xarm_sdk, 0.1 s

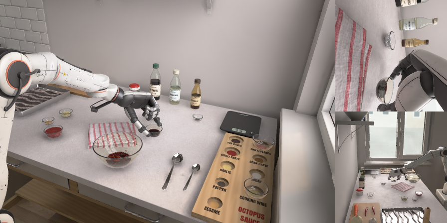R 722 -57 37, 1 -71 -71, 100 1 1, 49, tips 22 18 177, 21 115 178, 9 62 104, -14 58 93, -30 55 84. Base. Camera -87 -526 568, 81 40 -44, 46 -88 5
arm.set_servo_cartesian([721.7, -57.1, 37.4, 179.3, 45.0, 89.9])
arm.set_gripper_position(306)
arm.move_thumb(21.5, 18.0, 176.8)
arm.move_index(21.2, 115.0, 178.3)
arm.move_middle(9.0, 61.6, 104.2)
arm.move_ring(-13.9, 57.6, 92.8)
arm.move_little(-30.3, 55.4, 84.1)
base.move(0.0, 0.0, 0.0)

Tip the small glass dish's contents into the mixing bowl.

arm.set_servo_cartesian([721.6, -57.1, 37.8, 179.3, 44.9, 89.9])
arm.set_gripper_position(283)
arm.move_thumb(21.5, 20.4, 176.8)
arm.move_index(21.2, 111.0, 178.4)
arm.move_middle(9.0, 62.0, 105.6)
arm.move_ring(-13.9, 57.5, 94.2)
arm.move_little(-30.3, 55.4, 84.5)
